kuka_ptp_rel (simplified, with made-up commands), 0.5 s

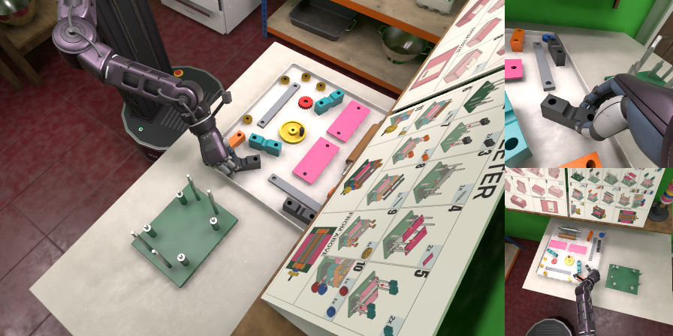R joints 59 63 -73 71 43 -44 97, 588 -467 39, 37 21 -91, 49 -87 0, 17, tips 13 23 104, 20 52 106, 6 53 105, -8 34 53, -18 33 48. Torso joints 618. Base. Camera 825 -835 802, -22 43 -88, 92 38 -4

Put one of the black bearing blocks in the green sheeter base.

PTP_REL {A1 6.33, A2 6.59, A3 4.10, A4 5.86, A5 5.84, A6 -10.33, A7 -5.32}
GRIP(2.1)
SET_index({index_x 0.1, index_y -1.0, index_z 0.0})
SET_middle({middle_x -0.4, middle_y -1.3, middle_z -0.1})
SET_ring({ring_x 0.1, ring_y -0.1, ring_z -2.6})
SET_little({little_x -0.2, little_y 0.1, little_z -2.8})
